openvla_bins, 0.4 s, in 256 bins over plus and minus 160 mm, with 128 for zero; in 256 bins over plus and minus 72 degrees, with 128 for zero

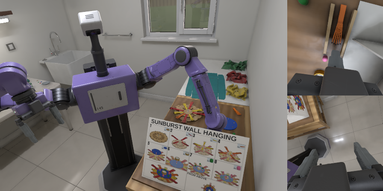R -344 122 601, 35 87 35, -52 49 -70, 94. L 346 300 871, 6 88 47, -41 45 -79, 0. Base. Camera 791, -9 -85 -52

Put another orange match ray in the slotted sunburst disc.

128 128 128 128 128 128 255 129 139 135 128 128 128 0 128 128 128
